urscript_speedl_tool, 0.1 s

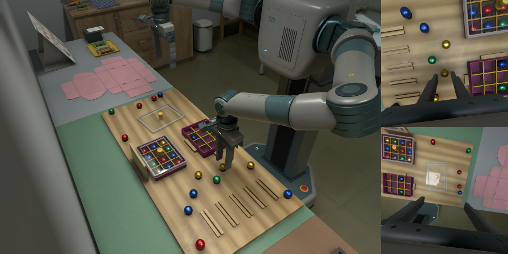R -126 525 1089, 0 100 0, -53 0 85, 128. L 100 732 672, 0 100 0, -53 0 85, 42. Base. Camera 791, -2 64 77, 100 3 0

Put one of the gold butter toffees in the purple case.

speedl(in_tool([0.000, 0.000, 0.000, 0.00, 0.00, 0.00]), a=5) # right
rq_move(0) # right
speedl(in_tool([-0.003, -0.001, 0.019, 0.00, 0.00, 0.00]), a=5) # left
rq_move(171) # left
set_base([0.000, 0.000, 0.00])
